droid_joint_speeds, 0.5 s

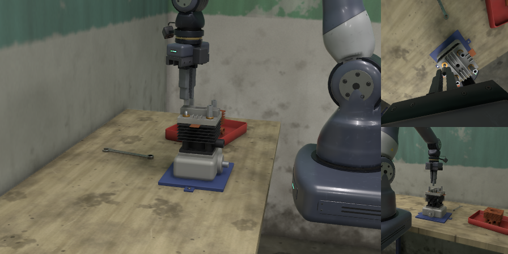R joints 12 22 98 0 59 -167, 440 -80 976, 1 -1 -100, -41 -91 0, 11. Torso joints 490. Base. Camera 203 1101 1238, 18 -94 -27, -98 -20 3

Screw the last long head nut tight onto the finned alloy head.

[-0.01, 0.02, 0.03, 0.00, -0.05, -0.01, 1.00, 0.000, 0.000, 0.000, 0.000]
